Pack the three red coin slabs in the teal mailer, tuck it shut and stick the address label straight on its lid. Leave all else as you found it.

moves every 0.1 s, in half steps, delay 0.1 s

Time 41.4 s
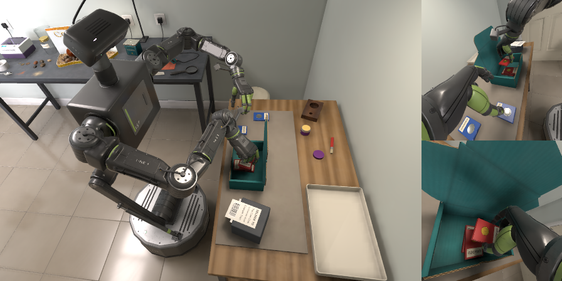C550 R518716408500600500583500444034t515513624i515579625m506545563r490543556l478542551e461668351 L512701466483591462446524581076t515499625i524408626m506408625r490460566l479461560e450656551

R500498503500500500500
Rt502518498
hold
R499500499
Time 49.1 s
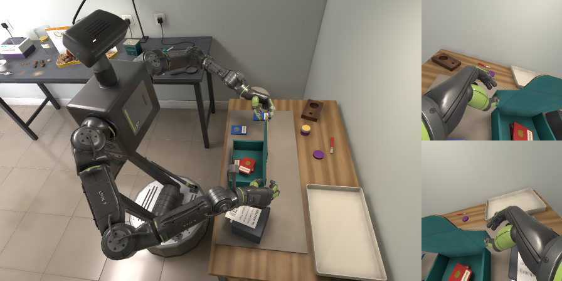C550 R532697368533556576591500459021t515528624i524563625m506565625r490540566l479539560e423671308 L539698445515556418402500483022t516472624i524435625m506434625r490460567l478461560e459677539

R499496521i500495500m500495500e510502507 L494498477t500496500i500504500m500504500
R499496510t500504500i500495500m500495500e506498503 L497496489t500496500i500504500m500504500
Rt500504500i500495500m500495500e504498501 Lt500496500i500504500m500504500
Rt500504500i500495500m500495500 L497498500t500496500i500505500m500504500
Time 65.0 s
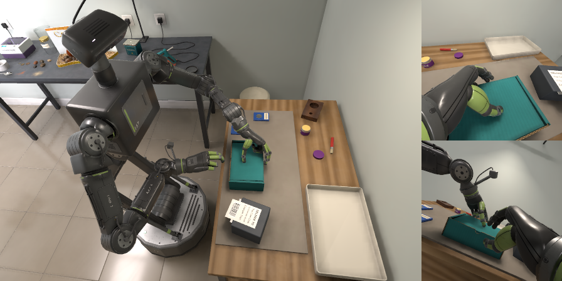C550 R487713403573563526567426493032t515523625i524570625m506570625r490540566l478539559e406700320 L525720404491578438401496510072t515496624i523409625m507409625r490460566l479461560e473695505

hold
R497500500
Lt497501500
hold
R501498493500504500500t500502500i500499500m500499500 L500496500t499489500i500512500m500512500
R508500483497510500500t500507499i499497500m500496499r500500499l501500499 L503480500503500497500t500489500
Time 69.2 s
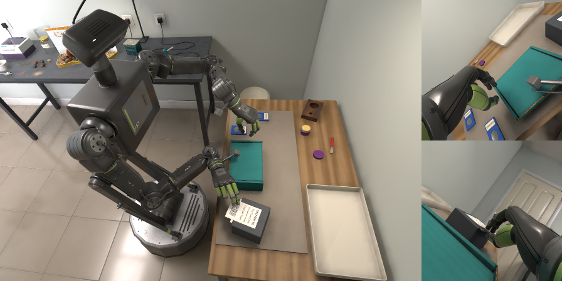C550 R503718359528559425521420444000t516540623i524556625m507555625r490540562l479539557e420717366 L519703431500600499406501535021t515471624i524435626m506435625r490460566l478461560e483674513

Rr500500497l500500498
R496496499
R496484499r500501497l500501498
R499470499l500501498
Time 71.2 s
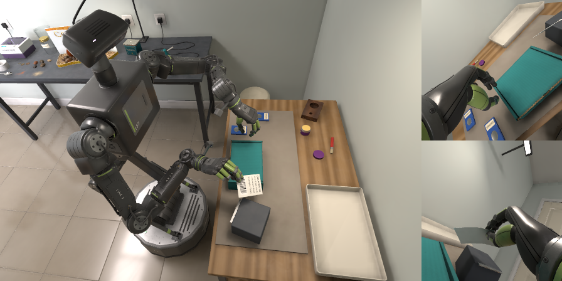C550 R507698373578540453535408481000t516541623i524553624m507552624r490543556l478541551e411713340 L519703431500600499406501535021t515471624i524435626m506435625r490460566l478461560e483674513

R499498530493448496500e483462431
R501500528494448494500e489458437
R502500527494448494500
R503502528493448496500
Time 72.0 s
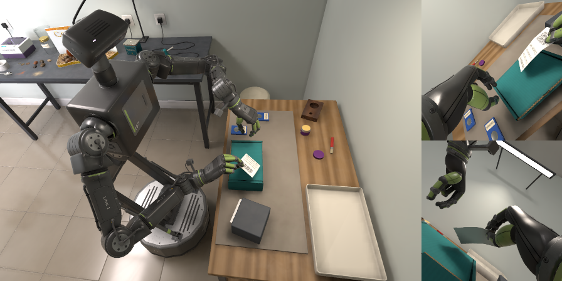C550 R509699389592532520529406518000t516541623i524553624m507552624r490543556l478541551e407696316 L519703430500600499406501535021t515471624i524435626m506435625r490460566l478461560e483674513

R506504528494454497500e542454482
R505504527496464499500
R502502527499476499500
R500500523499486499500
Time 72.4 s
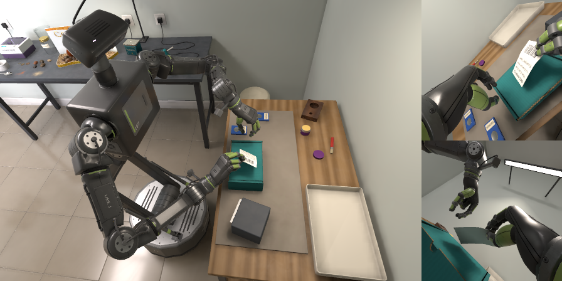C550 R510701396582533547519407531000t516541623i524553624m507552624r490543556l478541551e415687312 L519703430500600499406501535021t515471624i524435626m506435625r490460566l478461560e483674513

hold
R497496503500498500500
R497496500
hold
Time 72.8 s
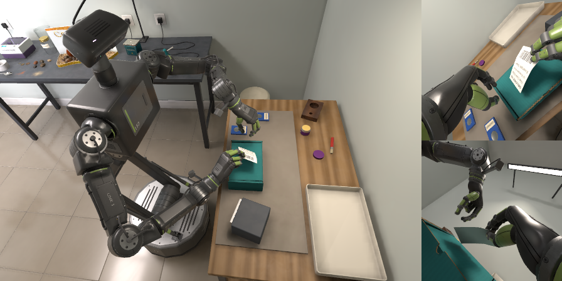C550 R510701399579533552517407533000t516541623i524553624m507552624r490543556l478541551e418686313 L519703430500600499406501535021t515471624i524435626m506435625r490460566l478461560e483674513

R497506500499500501500 L499502496
R497518503494498500500 L497510489
R496530504490496502500 L494518477
R496536504490496502500 L494528469
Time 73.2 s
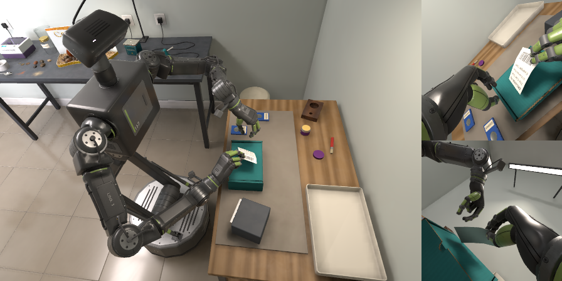C550 R510703399578534552517408535000t516541623i524553624m507552624r490543556l478541551e418686313 L519704429500600499406501535021t515471624i524435626m506435625r490460566l478461560e483674512

R496538504493498502500 L492532465
R494536503496498501500 L492532465
R496528501 L492526470500502500500
R499522501 L493518479
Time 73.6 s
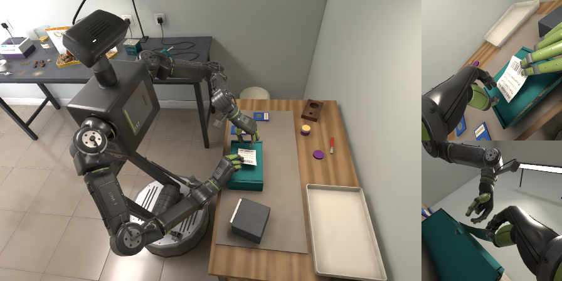C550 R510712400577538552517410541000t516541623i524553624m507552624r490543556l478541551e420686314 L518711422500600499406501535021t515471624i524435626m506435625r490460566l478461560e484679506

R499516501499500501500 L497508489
L499502496
hold
hold
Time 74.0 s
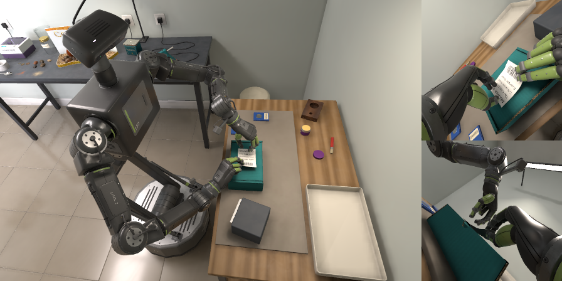C550 R509716400576539552518411541000t516541623i524553624m507552624r490543556l478541551e420687315 L517714419500600500407500536021t515471624i524435626m506435625r490460566l478461560e484681503

hold
hold
hold
L500496503
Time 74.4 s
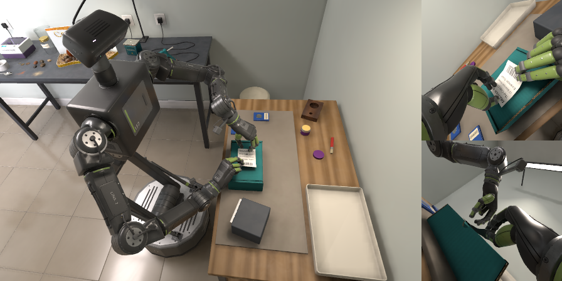C550 R509716400576539552518411541000t516541623i524553624m507552624r490543556l478541551e420687315 L517714419500600499407500536021t515471624i524435626m506435625r490460566l478461560e484681503

hold
hold
hold
R499494501t499504499i499498499m499498499 L499502499
R499492504t499500500i500499500m500499500 L499506496
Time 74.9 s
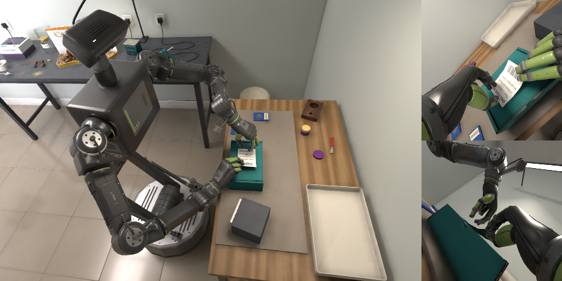C550 R509716400576539552518411541000t516541623i524553624m507552624r490543556l478541551e420687315 L517714419500600499407500536021t515471624i524435626m506435625r490460566l478461560e484680503

R500490506t500498500i500502500m500502500 L497510497
R500488506t500496500i500504500m501504500 L497514500
R500488506t500490500i500511500m500513500r500499502l500499501 L497516500
Rt500487501r500496504l501497503 L499516501
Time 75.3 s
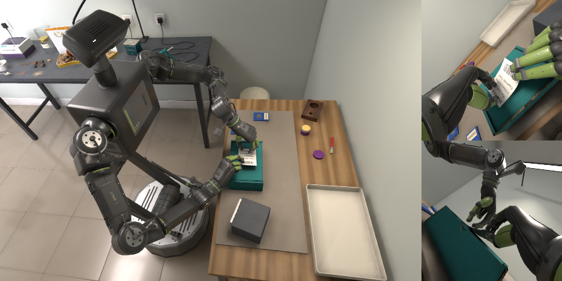C550 R510714401576539552518411541002t515538623i523555624m507555625r490543556l478541551e420687315 L517717418500600499407500536021t515471624i524435626m506435625r490460566l478461560e483682503

R499496501t500487501i500507501r500499505l501498505 L499514501
Rt500490501i500503501r500499503l500499503 L499512501
Rt500494500r500501504l500500502 L497510500
Rl500500502 Li500499500
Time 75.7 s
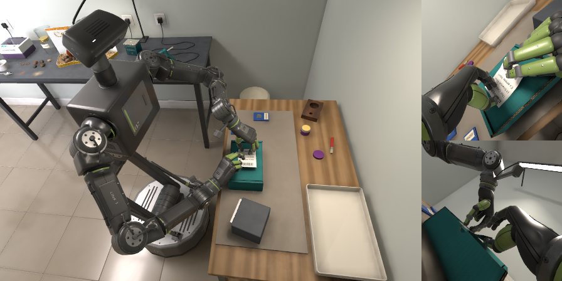C550 R510713401576539552518411541027t515523624i524565625m507566625r490541561l478539555e421687315 L517719418501600499407501536021t515471624i524436625m506435625r490460566l478461560e483683503

R499498499r500501503
R499498496t500501500r500500502l501500502 Lt501501500m500499500
R497498492t500502500
R497498489t499503500r500499501l500500502 Li501498500m500498501
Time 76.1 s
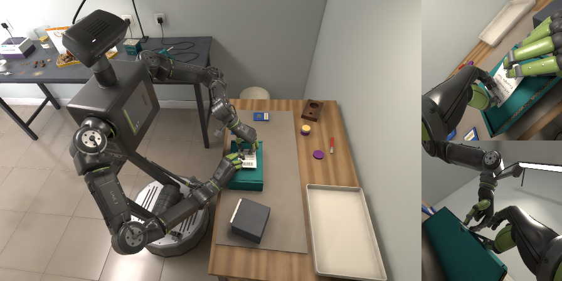C550 R510713401576539552518411541028t516522624i524565626m507566625r490541564l479539558e421687315 L517719418501600499407501536021t514472624i523436625m506435625r490460566l478461560e483683503

R498498487t498504500r500499501
R497498486l500500501
R495498485t498503500r500499501 Li500498501
R494496480
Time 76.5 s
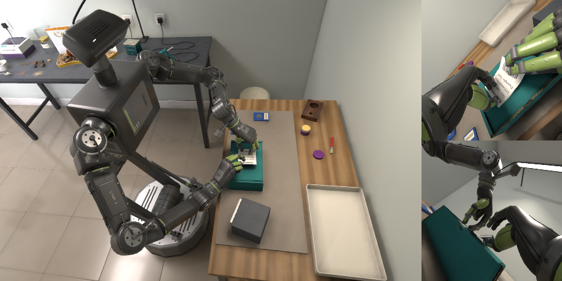C550 R510713399576539552517411541024t516526625i524565626m507566625r490540565l478539559e420686314 L517719418500600499407501536022t515472624i524435625m506435625r490460566l478461560e483683503

R494494472t500502500 Lt502500501
R495492462
R490480449500506500500
R483468437500516500500 L497510500m501498501
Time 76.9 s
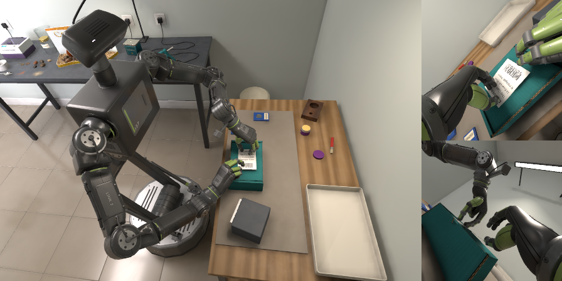C550 R509712391577539551518411541022t515528625i524565626m507566625r490540566l479539559e418683311 L517719418501600499407501536022t515472625i524435625m506435625r490460566l478461560e483683503

R476454427500524500500 L496508493
R473444424500530500500 L495508482t501500500
R473444427500532500500 L494506472
R475450437499530499500 L494506466m500497502e509502467
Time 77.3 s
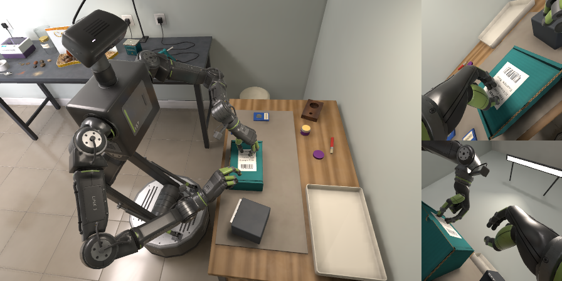C550 R504702374585539536526411537022t515528625i524565626m507566625r490540566l479539559e404677303 L517719416501600499407501536022t515472625i523435625m507435625r490460566l478461560e483683501

R482462455499522499500 L494506463e509500467
R490474471500514500500 L494506466
R494486486 L494506466
L494506466t500499499
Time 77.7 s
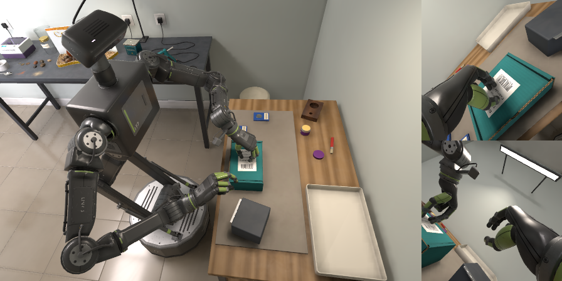C550 R501694364589539523531411533022t515528625i524565626m507566625r490540566l479539559e394672300 L516719408501600499407501535022t516472625i524435625m506436625r490460566l478461560e485683494

L494506466
L494506466i501498501m501496502
L494506472t499501500m501495501
L493506479
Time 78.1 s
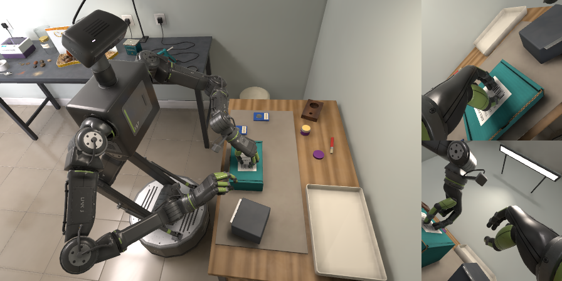C550 R500694364589539523531411533022t515528625i524565626m507566625r490540566l479539559e394672299 L516719401501600499406501535021t516471624i524435626m506436625r490460566l478461560e486684486

L494506489
L496506496m500497501
hold
Li500497500m500498501
hold
L497506500m500499501
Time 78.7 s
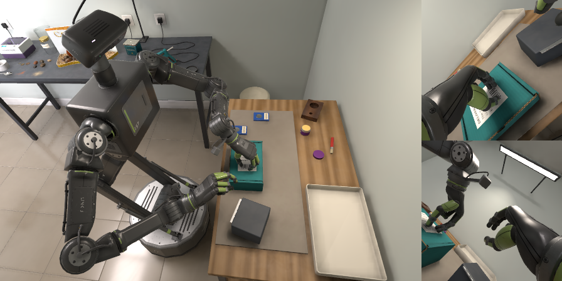C550 R500694364589539523531411533022t515528625i524565626m507566625r490540566l479539559e394672299 L515719398501600499406501535023t515472624i524435626m507433625r490460566l478461560e486684483

hold
L496506501i501498500
R500498503
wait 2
Lm500499502
Li500500501
hold
Rt500488500i500512500m500511501 L497492503t500513500i499489500m500484501
Rt500476500i500524500m500523501 L496466504t500525500i499475499m500470500
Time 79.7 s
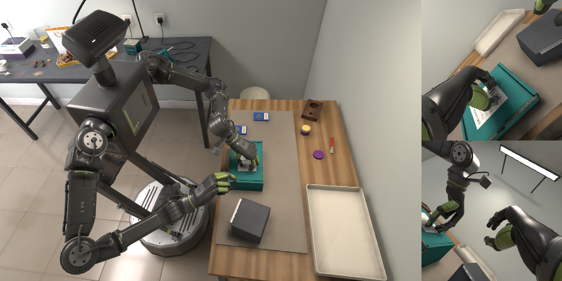C550 R501694364589539523531411533022t515528625i524565626m507566625r490540566l479539559e394672300 L516719398501600499407502535023t515472624i524433626m506434626r490460566l478461560e486684483

Rt500467500i500534500m499530501 L497442514t500534500i499465499m500464499
Rt501472498i500527499m500530499 L496434530t500528499i500472498m500473498e515468520
Rt500481498m500519499 L491442550t500517498m500487499
Ri500507498 L487454568i500496499
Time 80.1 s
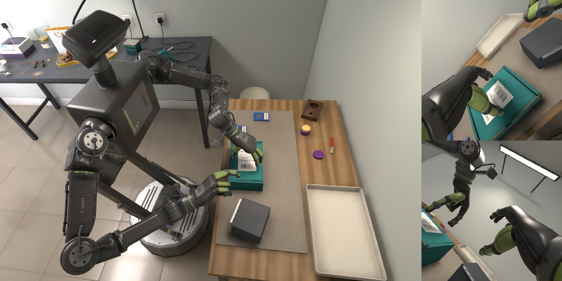C550 R501695364589539523531411533086t515496625i524599626m506597626r490540566l479539559e394672299 L515709401500600500407501536093t515506625i524398625m506397626r490460566l478461560e488680485

L486466578
L487468579
L489468578
L489470578
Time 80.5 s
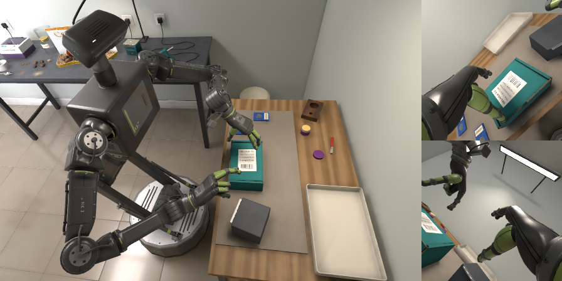C550 R501694364589539523531411533096t515488623i524606624m507606625r490540566l479539559e394672300 L513701417501600499407501536096t515512623i524394624m506393626r490460566l478461560e487676499

L486470578
L487470577e476472571
L490472565
L492478548
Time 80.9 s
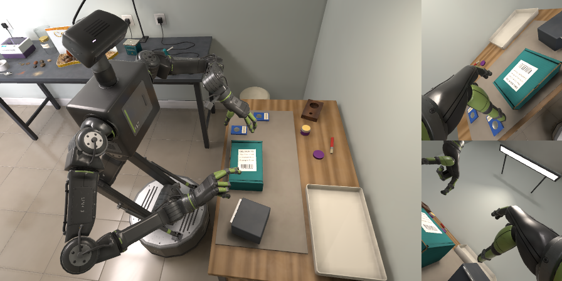C550 R501694364589539523531411533096t515488623i524606624m507606625r490540566l479539559e394672300 L510694434500600499407501536096t515512623i524394624m506393626r490460566l478461560e482672515

L494488530
hold
hold
hold
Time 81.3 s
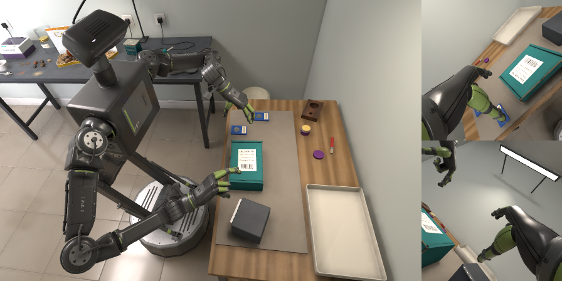C550 R501694365589539523531411533096t515488623i524606624m507606625r490540566l479539559e394672300 L510691441500600499407500536096t515512623i524394624m506393626r490460566l478461560e479669522

hold
hold
hold
hold
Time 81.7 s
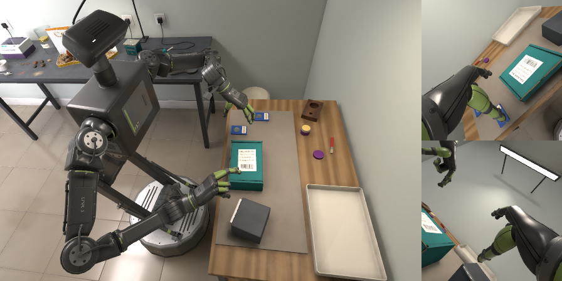C550 R501694364589539523531411533096t515488623i524606624m507606625r490540566l479539559e394672300 L510691441500600499407500536096t515512623i524394624m506393626r490460566l478461560e480669522

hold
hold
hold
hold
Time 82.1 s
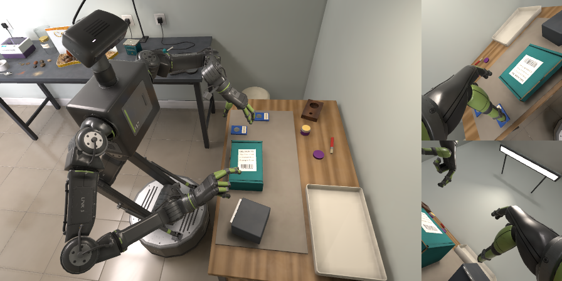C550 R501694365589539523531411533096t515488623i524606624m507606625r490540566l479539559e394672300 L510691441500600499407500536096t515512623i524394624m506393626r490460566l478461560e480669522

hold
hold
hold
hold
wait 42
done
